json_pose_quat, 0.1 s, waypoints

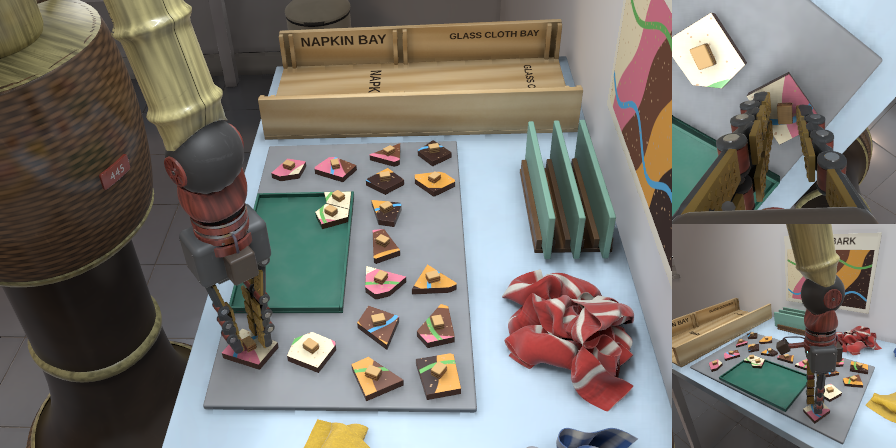R 510 -141 46, 0 0 -100, -50 -86 0, 22. Camera 970 -654 768, -40 66 -64, 89 45 -9
{"arm": {"position": [0.510, -0.141, 0.046], "rotation": [0.000, 0.965, -0.261, 0.000], "gripper": 0.022}}

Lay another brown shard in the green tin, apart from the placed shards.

{"arm": {"position": [0.510, -0.141, 0.043], "rotation": [0.000, 0.965, -0.261, 0.001]}}
